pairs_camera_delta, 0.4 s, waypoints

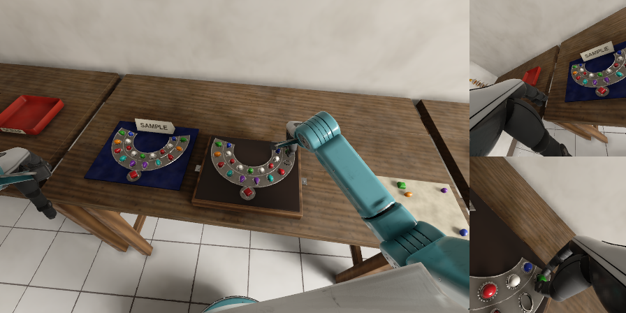R 167 -22 696, 1 59 81, 7 -81 59, 4, tips 15 33 124, 15 60 126, 7 43 72. L -372 63 446, -1 59 81, 53 69 -50, 96, tips 15 12 123, 21 -106 124, 4 -106 125. Base. Head -12 53. Camera 593, 0 -60 -80

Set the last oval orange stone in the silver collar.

R: position x=+9 y=-12 z=-23 rotation rx=+0.0 ry=-0.3 rz=-0.4 grip=+6 thumb thumb_x=+0 thumb_y=-3 thumb_z=+0 index index_x=-1 index_y=+4 index_z=+0 middle middle_x=+0 middle_y=+0 middle_z=+1 | L: position x=+0 y=+0 z=+0
